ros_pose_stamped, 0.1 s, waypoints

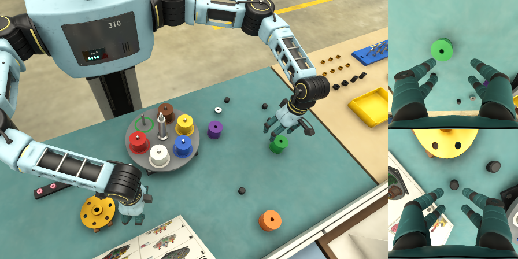R 544 -85 58, 0 -1 -100, -87 50 -1, 33, tips 19 -25 131, 19 24 131, -19 24 131, -19 -24 131. L 518 447 114, -3 -2 -100, 1 -100 2, 61, tips 19 39 131, 19 -39 131, -19 -39 131, -19 39 131. Base. Camera 751 -51 783, -45 29 -84, 44 89 7
right_pose: {position: {x: 0.5443, y: -0.0849, z: 0.0575}, orientation: {x: -0.502, y: 0.865, z: -0.003, w: 0.000}}
right_gripper: {position: 0.0326}
right_thumb: {thumb_x: 0.0185, thumb_y: -0.0246, thumb_z: 0.1310}
right_index: {index_x: 0.0186, index_y: 0.0242, index_z: 0.1308}
right_middle: {middle_x: -0.0186, middle_y: 0.0244, middle_z: 0.1313}
right_ring: {ring_x: -0.0186, ring_y: -0.0239, ring_z: 0.1313}
left_pose: {position: {x: 0.5185, y: 0.4474, z: 0.1143}, orientation: {x: 1.000, y: 0.004, z: -0.014, w: 0.008}}
left_gripper: {position: 0.0610}
left_thumb: {thumb_x: 0.0190, thumb_y: 0.0387, thumb_z: 0.1312}
left_index: {index_x: 0.0186, index_y: -0.0385, index_z: 0.1309}
left_middle: {middle_x: -0.0186, middle_y: -0.0387, middle_z: 0.1308}
left_ring: {ring_x: -0.0186, ring_y: 0.0386, ring_z: 0.1307}
base: {forward: 0.0000, left: 0.0000, turn_left: 0.000}

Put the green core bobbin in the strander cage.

right_pose: {position: {x: 0.5442, y: -0.0858, z: 0.0574}, orientation: {x: -0.502, y: 0.865, z: -0.002, w: 0.000}}
right_gripper: {position: 0.0328}
right_thumb: {thumb_x: 0.0185, thumb_y: -0.0248, thumb_z: 0.1310}
right_index: {index_x: 0.0186, index_y: 0.0242, index_z: 0.1306}
right_middle: {middle_x: -0.0186, middle_y: 0.0250, middle_z: 0.1307}
right_ring: {ring_x: -0.0186, ring_y: -0.0244, ring_z: 0.1309}
left_pose: {position: {x: 0.5394, y: 0.4754, z: 0.0920}, orientation: {x: 1.000, y: 0.003, z: -0.006, w: 0.001}}
left_gripper: {position: 0.0613}
left_index: {index_x: 0.0186, index_y: -0.0388, index_z: 0.1309}
left_middle: {middle_x: -0.0186, middle_y: -0.0393, middle_z: 0.1308}
left_ring: {ring_x: -0.0186, ring_y: 0.0389, ring_z: 0.1307}
base: {forward: 0.0005, left: -0.0006, turn_left: 0.000}
